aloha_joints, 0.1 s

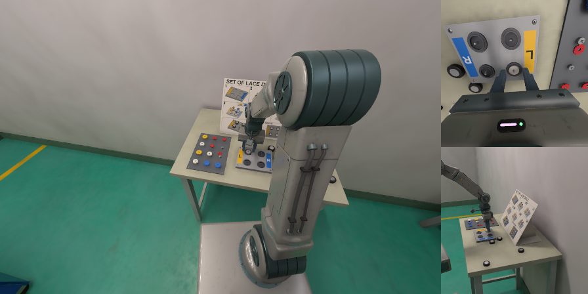R joints -5 14 -6 121 0 42 12, 475 -10 38, 5 -3 -100, 23 97 -1, 37. Torso joints 422. Base. Camera 3 147 582, 67 -3 -74, -4 -100 0
[-0.083, 0.245, -0.106, 2.112, 0.002, 0.734, 0.212, 0.34, 0.422, 0.000, 0.000, 0.000]

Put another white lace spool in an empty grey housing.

[-0.129, 0.221, -0.092, 2.088, -0.010, 0.791, 0.278, 0.34, 0.422, 0.000, 0.000, 0.000]
